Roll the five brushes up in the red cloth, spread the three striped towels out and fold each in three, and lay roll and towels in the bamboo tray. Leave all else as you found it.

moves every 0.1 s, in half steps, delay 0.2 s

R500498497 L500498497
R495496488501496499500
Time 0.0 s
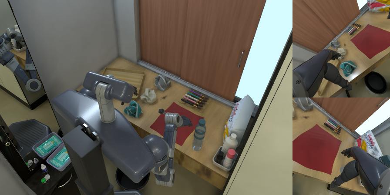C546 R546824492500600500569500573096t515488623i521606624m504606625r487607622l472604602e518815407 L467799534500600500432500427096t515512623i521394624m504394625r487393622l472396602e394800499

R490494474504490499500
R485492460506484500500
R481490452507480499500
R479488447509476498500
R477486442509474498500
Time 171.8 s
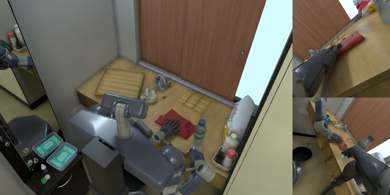C546 R556828434498598520489479597096t515488623i521606624m504606625r487607622l472604602e520841378 L535872515525591534446542427029t555396574i527357597m505347602r483355598l460377585e455802523

Lt501501501m500499496
Li501500500m500499500
Lm500499501
Li501500500
hold
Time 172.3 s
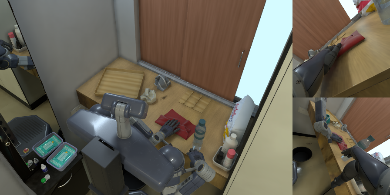C546 R556828434498598520489479597096t515488623i521606624m504606625r487607622l472604602e520841378 L535872515525591534446542427030t556396574i527355596m505346600r483355598l460377585e454802523

Li500501500
hold
Li500502501
Lt500501502
Li500500501
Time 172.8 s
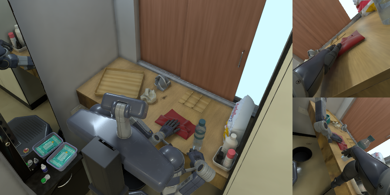C546 R556828434498598520489479597096t515488623i521606624m504606625r487607622l472604602e520841378 L535872515525591533446542427030t556396574i527356596m505346602r483355598l460377585e454802523

hold
Lt501501502
hold
Lt501502502
L496502496
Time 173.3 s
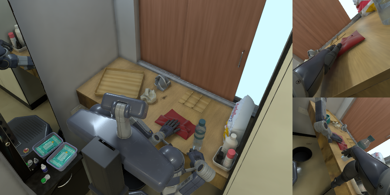C546 R556828434498598520489479597096t515488623i521606624m504606625r487607622l472604602e520841378 L535872515525591533446542427030t557396574i527356596m505346602r483355598l460377585e454802523

L493502493t499501502i499501500
L491502490
L491502490500500500500
L491502490t499500501
L491502490t498500501i500501501
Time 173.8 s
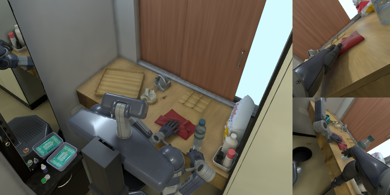C546 R556828434498598520489479597096t515488623i521606624m504606625r487607622l472604602e520841378 L534872513525591533446542427031t557397575i526357596m505346602r483355598l460377585e454802523

L491502490t498499500i500501502
L489502488
L489502488i500502503
L492500488501500499500t500500499i500503504
L492500488
